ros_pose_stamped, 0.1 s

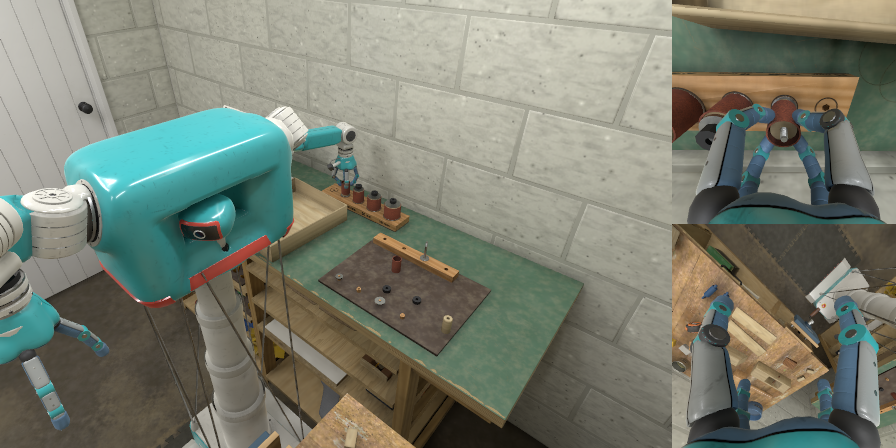R 298 -379 454, 1 -9 -100, 2 100 -9, 126, tips 0 -73 123, 72 0 123, 0 72 123, -72 0 123. L -161 740 85, 0 0 -100, -71 -71 -1, 29, tips 0 21 123, 22 0 123, 0 -22 123, -21 0 122. Base. Camera 775 -360 901, -55 61 -58, 75 66 -1
right_pose: {position: {x: 0.2978, y: -0.3794, z: 0.4541}, orientation: {x: 0.011, y: 0.999, z: -0.044, w: 0.005}}
right_gripper: {position: 0.1261}
right_thumb: {thumb_x: 0.0000, thumb_y: -0.0726, thumb_z: 0.1232}
right_index: {index_x: 0.0725, index_y: 0.0000, index_z: 0.1232}
right_middle: {middle_x: 0.0000, middle_y: 0.0724, middle_z: 0.1233}
right_ring: {ring_x: -0.0724, ring_y: 0.0000, ring_z: 0.1232}
left_pose: {position: {x: -0.1607, y: 0.7402, z: 0.0851}, orientation: {x: -0.924, y: 0.383, z: 0.000, w: 0.003}}
left_gripper: {position: 0.0293}
left_thumb: {thumb_x: 0.0000, thumb_y: 0.0211, thumb_z: 0.1227}
left_index: {index_x: 0.0222, index_y: 0.0000, index_z: 0.1227}
left_middle: {middle_x: 0.0000, middle_y: -0.0216, middle_z: 0.1231}
left_ring: {ring_x: -0.0213, ring_y: 0.0000, ring_z: 0.1223}
base: {forward: 0.0000, left: 0.0000, turn_left: 0.000}

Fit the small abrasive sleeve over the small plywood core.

right_pose: {position: {x: 0.2978, y: -0.3790, z: 0.4542}, orientation: {x: 0.011, y: 0.999, z: -0.044, w: 0.005}}
left_pose: {position: {x: -0.1612, y: 0.7396, z: 0.0758}, orientation: {x: -0.924, y: 0.383, z: 0.000, w: 0.003}}
left_gripper: {position: 0.0148}
left_thumb: {thumb_x: 0.0000, thumb_y: 0.0061, thumb_z: 0.1159}
left_index: {index_x: 0.0004, index_y: 0.0000, index_z: 0.1118}
left_middle: {middle_x: 0.0030, middle_y: 0.0003, middle_z: 0.1121}
left_ring: {ring_x: -0.0015, ring_y: 0.0000, ring_z: 0.1125}
base: {forward: 0.0001, left: 0.0000, turn_left: 0.000}
